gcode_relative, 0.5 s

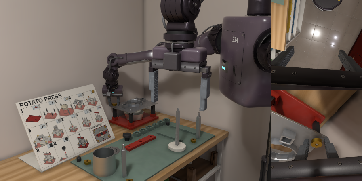R 509 -673 121, -7 -43 -90, 99 -15 0, 36. L 378 278 423, 0 0 -100, -78 62 0, 110. Base. Camera 530 887 615, -9 -96 -26, -100 10 -1

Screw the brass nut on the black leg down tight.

T1 G91 G1 X-3.1 Y-0.8 Z2.0 A0.0 B0.1 C27.1 S36.4
T2 G91 G1 X-0.3 Y0.0 Z0.1
